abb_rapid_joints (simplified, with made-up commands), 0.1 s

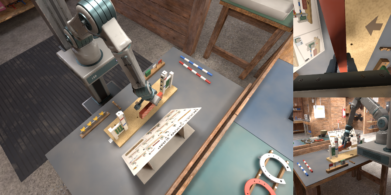R joints 4 45 6 116 43 22 44, 529 88 873, 4 33 -94, -99 -9 -8, 21. Torso joints 611. Base. Camera 813 -242 1686, -36 34 -87, 73 69 -3
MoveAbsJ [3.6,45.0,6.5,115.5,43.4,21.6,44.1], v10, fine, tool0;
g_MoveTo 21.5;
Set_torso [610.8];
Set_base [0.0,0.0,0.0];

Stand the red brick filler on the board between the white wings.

MoveAbsJ [13.0,47.5,11.3,117.6,46.9,23.8,38.2], v400, fine, tool0;
g_MoveTo 0.0;
Set_base [0.1,0.0,0.0];
